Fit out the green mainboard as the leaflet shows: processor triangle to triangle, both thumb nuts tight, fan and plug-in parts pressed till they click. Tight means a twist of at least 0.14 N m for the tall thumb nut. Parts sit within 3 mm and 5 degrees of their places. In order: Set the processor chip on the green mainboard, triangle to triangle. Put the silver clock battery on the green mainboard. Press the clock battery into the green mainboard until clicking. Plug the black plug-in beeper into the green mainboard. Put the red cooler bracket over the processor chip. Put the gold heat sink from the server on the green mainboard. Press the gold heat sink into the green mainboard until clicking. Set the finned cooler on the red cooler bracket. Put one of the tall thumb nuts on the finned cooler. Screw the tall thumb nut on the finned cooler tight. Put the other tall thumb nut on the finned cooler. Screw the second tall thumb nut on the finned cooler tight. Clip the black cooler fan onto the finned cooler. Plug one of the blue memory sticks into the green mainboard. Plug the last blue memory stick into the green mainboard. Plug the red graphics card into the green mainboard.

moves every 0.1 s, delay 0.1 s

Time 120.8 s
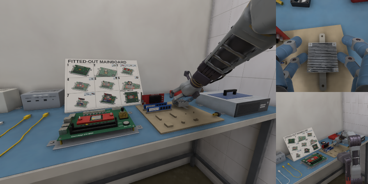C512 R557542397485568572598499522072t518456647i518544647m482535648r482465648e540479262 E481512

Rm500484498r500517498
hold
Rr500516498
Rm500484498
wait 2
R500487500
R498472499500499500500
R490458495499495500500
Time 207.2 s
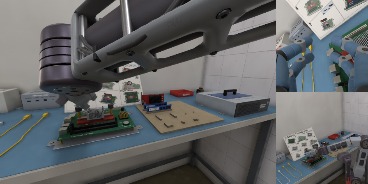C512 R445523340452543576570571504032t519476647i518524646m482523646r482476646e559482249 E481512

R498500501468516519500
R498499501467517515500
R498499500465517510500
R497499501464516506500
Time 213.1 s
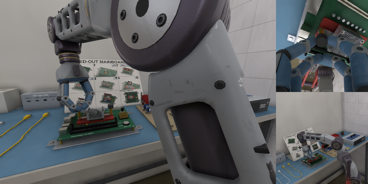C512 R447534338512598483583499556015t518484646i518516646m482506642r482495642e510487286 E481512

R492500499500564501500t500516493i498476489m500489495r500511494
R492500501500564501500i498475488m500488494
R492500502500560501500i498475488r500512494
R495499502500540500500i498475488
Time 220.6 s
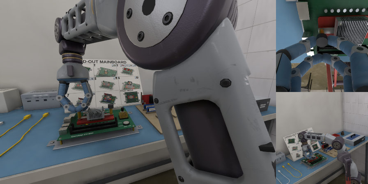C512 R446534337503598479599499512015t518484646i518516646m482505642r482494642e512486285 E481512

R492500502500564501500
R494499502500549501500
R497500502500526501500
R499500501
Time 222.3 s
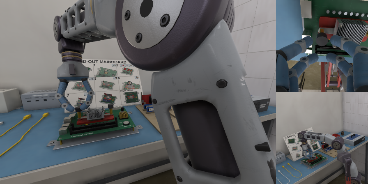C512 R448532338513598484578500562032t518476646i518524647m482519645r482481645e510487286 E481512

R505500506500436499500
R503500507500436500500
R501500507500435500500
R499500507500436500500m500501500
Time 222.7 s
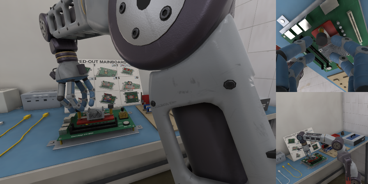C512 R449533342521598500501500600032t518476646i518524647m482523646r482477646e510486283 E481512

R498500507500436499500
R497499506500436499500r500499500
R496499506500435499500
R494500505500435500500
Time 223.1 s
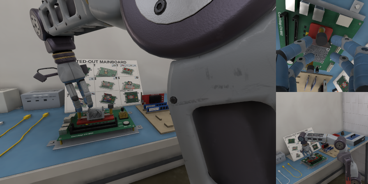C512 R448532345513598516423500564032t518476646i518524647m482524646r482476646e515484278 E481512

R493501503500436500500
R493500501500437500500
R493500500500438500500
R493499498500438500500
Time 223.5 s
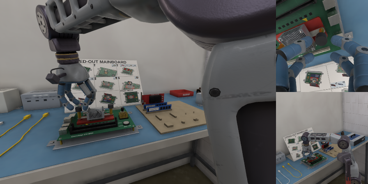C512 R444533346496598521402500482032t518476646i518524647m482524646r482476646e521482274 E481512

R493500497500439500500
R494500496500439499500
R496501495500439499500
R497500493500438500500
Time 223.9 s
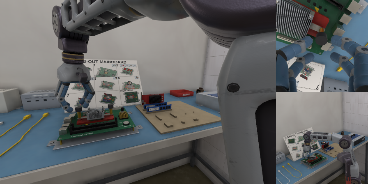C512 R441533344482598511448500414032t518476646i518524647m482524646r482476646e523482274 E481512

R498500493500438500500
R499501493500438500500
R501502493500437499500
R502502494499451500500
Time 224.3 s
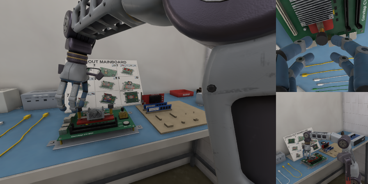C512 R441533340480598494531500405032t518476646i518524647m482524646r482476646e521483278 E481512

R501502497499475500500
R500500499500493500500
hold
hold
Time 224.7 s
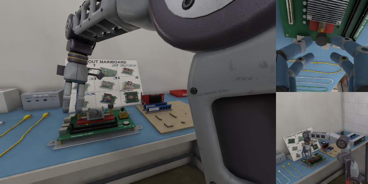C512 R441533339482598489552500414032t518476646i518524647m482524646r482476646e520483279 E481512

R501500500500501500500t500502500i500497499m500499500r500501500
R500501500t500505500i500494499m500495500r500504500
R500501500500501500500t500508500i500495500m500492500r500508500
R500501500500501500500t500504500i500496500m500496500r500509500
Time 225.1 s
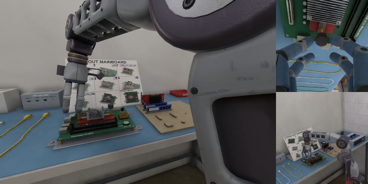C512 R441533339482598489551500414023t518480646i518520646m482520646r482479646e520483279 E481512

R500500500500501500500t500504500i500496500m500496500r500504500
R500500501500505500500t501500500i500495500m500496500r500504500
R499500503500525500500t500501500i500499500m500499500r500501500
R499500506500548500500t500512495i500483493m500484493r500516493
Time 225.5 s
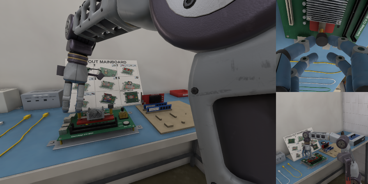C512 R441533340481598492539500408019t519482647i518518647m482516646r482485646e520483278 E481512

R499499507500560500500t500523489i500469483m500470484r500530483
R501499507500562500500t500527485i500463478m500467479r500533479
R502499507501562501500t500524487i500466480m500477486r500523486
R504499506501562501500t500524489i500467483m500478488r500522488
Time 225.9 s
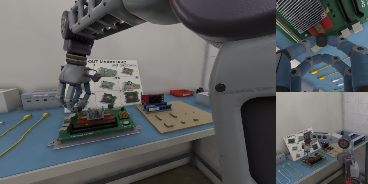C512 R441534343481598508458500409015t518485645i518516645m482505642r482496641e523482274 E481512

R505499505500561500500t500523489i500468483m500479489r500521489
R506499504500561500500t501522490i500469484m500480489r500520489
R506499503500561500500t501521490i500470485m500481490r500519490
R507499501500562500500t501519491i500472486m500483491r500517491
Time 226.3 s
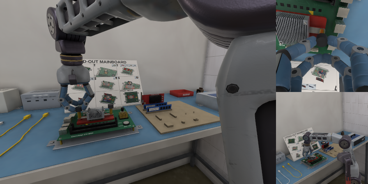C512 R444534346494598520404500471015t518485646i518516646m482506642r482496642e522482274 E481512

R507499500500563500500t500519492i500474488m500484492r500515492
R507499498500564500500t500518492i500475488m500485492r500514492
R506499496500564501500t500517493i500476489m500486493r500513493
R505499495500564501500i500477490m500487494
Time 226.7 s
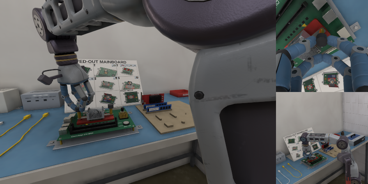C512 R447534345511598518416500555015t518484646i518516646m482506643r482496642e516483277 E481512

R504499494500564500500t500516493i500478490m500488494r500512494
R503499493500565500500i500479490m500489494r500511494
R501499493500565501500t500515494i500480491m500489495r500510495
R500499492500565501500m500490495r500509495
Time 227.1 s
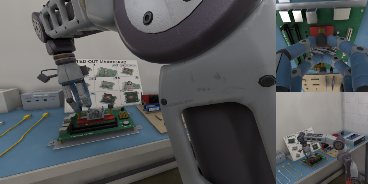C512 R449534342521598503489499599016t518484646i518516646m482506643r482495642e510486282 E481512

R498499492500564501500t501514494i500481492r500509496
R496499493500564501500i500482492m500491496
R495499494500564501500t501513495r500508496
R494499495500565501500i500482492m500492496
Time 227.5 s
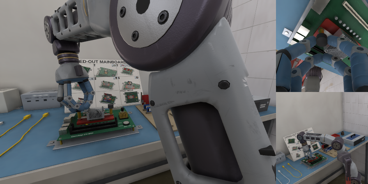C512 R448534339515598486570499571016t518484646i518516646m482506643r482495643e509487286 E481512

R493499497500565501500t500512495r500507496
R492499498500565501500i500483493m500493497r500507497
R492500500500564501500r500506497
R492500502500564501500m500494497
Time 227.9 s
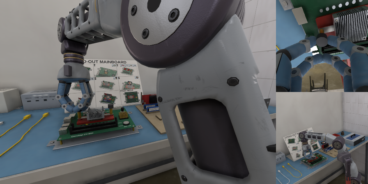C512 R445534337498598479599500490016t518484646i518516646m482507643r482495643e513486285 E481512

R494499502500549501500t500511495i500483493
R497499501500525500500t500511496
R499499500500507500500
Rt500512495i500482492m500492496r500507496
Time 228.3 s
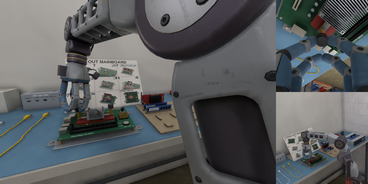C512 R443534338489598482586499448016t518484646i518517646m482507643r482495643e516485283 E481512

hold
Rt500508497i500487495m500495498r500505498
Rt500502499i500496499m500499500r500501500
R500499500500499500500t500499500i500501500m500501500r500500501
Rr500499500
R501499500500493500500t500499500i500501500m500501500
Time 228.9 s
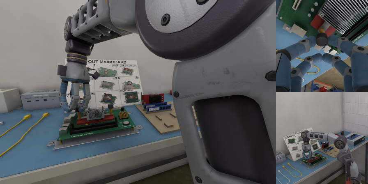C512 R443533338489598482586500449020t518483647i518518647m482508643r482494643e516485283 E481512

R503498499500472500500m500501500r500499500
R506498498500450500500t500497500i500503500m500503500r500497500
R507499499500438499500t500493500i500507500m500510502r500488502
R507500501500436499500t500494500m500512503r500486503
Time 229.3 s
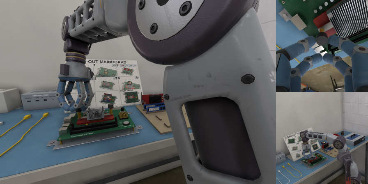C512 R445533337501598479600500503026t518479647i518521647m482511644r482490644e513486285 E481512

R506500503500436500500i500503500m500511503r500488503
R507500504500436500500m500507502r500492502
R506499505500436500500
R504500506500435499500m500503500
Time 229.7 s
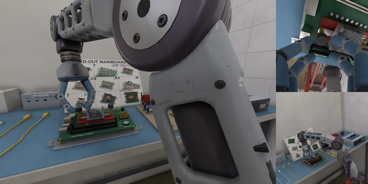C512 R448533339516598487561500579033t518476647i518524647m482522647r482478647e509487286 E481512

R503500507500436499500
R501500507500436499500r500499500
R500499507500436500500
R498500507500435500500
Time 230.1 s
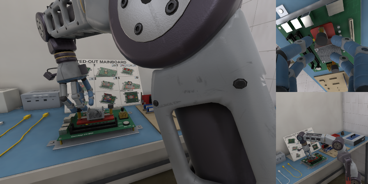C512 R449533342520598505477500597033t518476647i518524647m482524647r482476647e511486282 E481512

R496500506500435500500
R495500506500436499500
R494499504500436500500
R493500503500436500500
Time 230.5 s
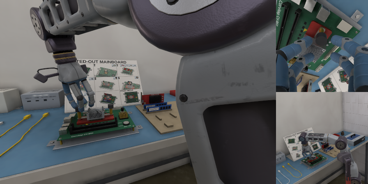C512 R447533345509598519410500543033t518476647i518524647m482524647r482476647e517483277 E481512

R493500501500437500500
R493501500500438500500
R494500498500438500500
R494500497500438500500
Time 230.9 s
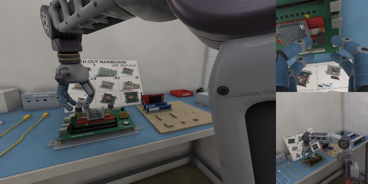C512 R443533345491598519409500459033t518476647i518524647m482524647r482476647e522482274 E481512

R494499496500439500500
R495500494500439500500
R497500493500439500500
R498501493500438500500
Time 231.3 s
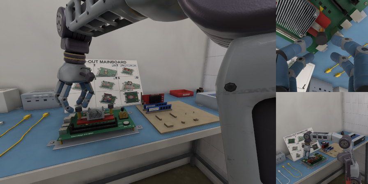C512 R441532343480598506470500405033t518476647i518524647m482524647r482476647e523482274 E481512

R500502493500437499500
R501502493500437500500
R501502495500454500500
R501501498500477500500
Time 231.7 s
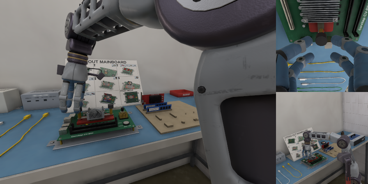C512 R441533340481598490547500412033t518476647i518524647m482524647r482476647e520483279 E481512

hold
hold
hold
R500501500500501500500t500503500i500497500m500498500r500503500
Rt500506500i500494500m500494500r500505500
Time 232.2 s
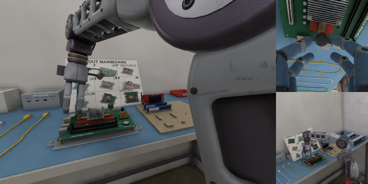C512 R442533339482598489551500414032t518476647i518524647m482524647r482476647e520483279 E481512

R500500500500501500500r500505500
R500500500500501500500t500505500i500494500m500495500r500505500
R500500500500501500500t500505500i500494500m500495500r500505500
R499500501500505500500t500501499i500498499m500498499r500502499
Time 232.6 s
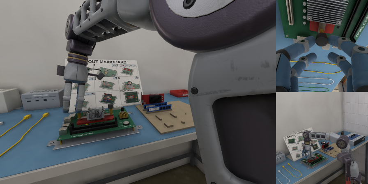C512 R442533339482598489550500414019t518482647i518518647m482518647r482483647e520483279 E481512

R499500503500525500500t500512495i500483492m500483493r500517493
R499500505500548500500t500522489i500468483m500470484r500530484
R499499507500560501500t501526486i500463478m500467480r500533480
R500499507500562500500t501525488i500466481m500478487r500522487
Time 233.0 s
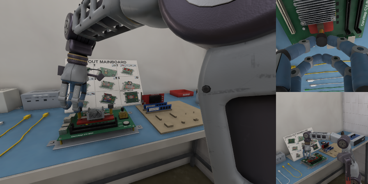C512 R441534342479598500499499400015t518484646i518515646m482505641r482495642e522482276 E481512

R502499507500562500500
R504499506501562500500t500523489i500468483m500480489r500520489
R505499505501561500500
R506499504500561500500t500522490i500469484m500482490r500518490
